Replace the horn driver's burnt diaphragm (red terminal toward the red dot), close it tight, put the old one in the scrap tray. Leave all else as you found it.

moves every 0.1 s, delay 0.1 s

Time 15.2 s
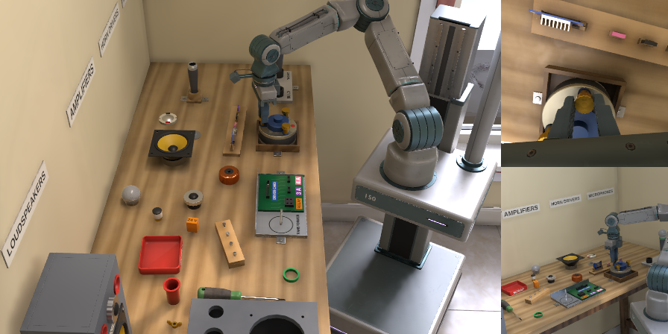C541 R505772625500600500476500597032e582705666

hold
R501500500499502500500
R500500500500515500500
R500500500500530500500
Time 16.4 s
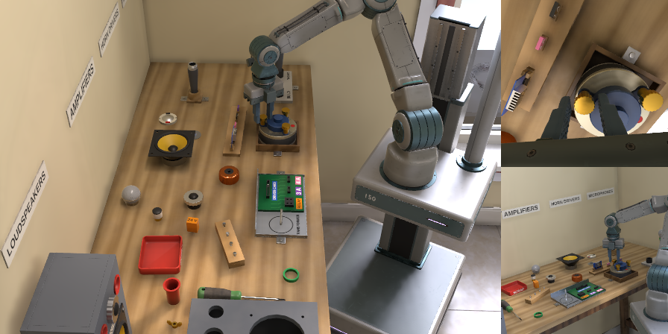C541 R505773625500600500591500542034e584688653

R500500500500554500500e500480476
R500499500500555501500
R500499500500555501500e499484477
R500500500500554500500
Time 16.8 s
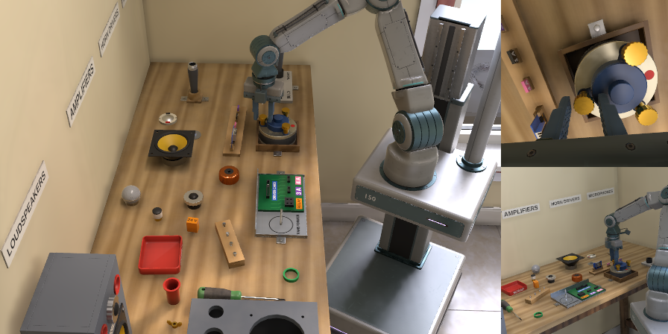C541 R505773625500600500594500465034e584679642

R500500500499554500500
R500500500499555500500
R500499500500555500500e497490479
R500500500500554500500
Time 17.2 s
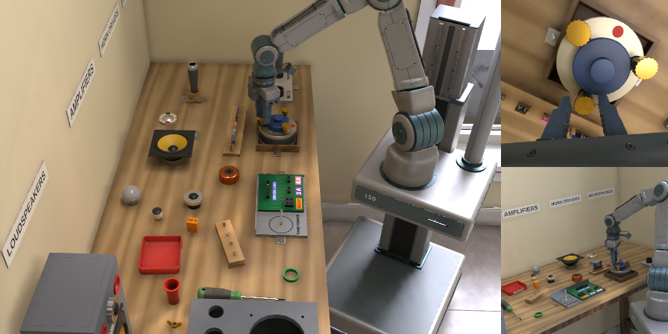C541 R505773625500600500540500408034e583674632

R500500500500554500500
R500499500500554500500e497494483
R499499500500554501500
R500500501500554501500
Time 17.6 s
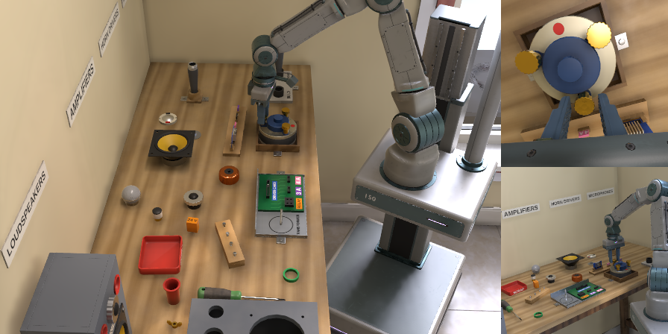C541 R505773625500600500463500407034e582671624

R500500500499555500500e497496487
R500500500499555500500
R500500500500555500500e498498490
R500500499500554500500
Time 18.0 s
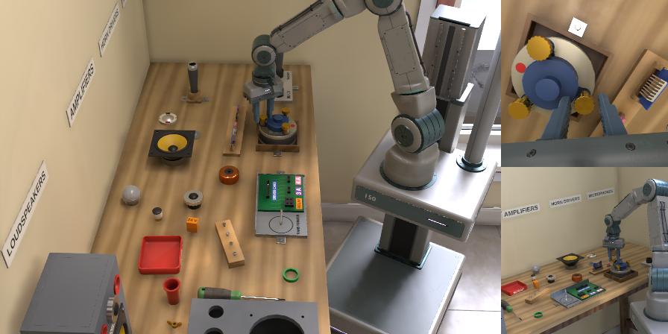C541 R505773625500600500408500462034e580669618

R500500500500554500500
R500500501500554501500
R500499500500555501500e499498491
R501499500499555500500
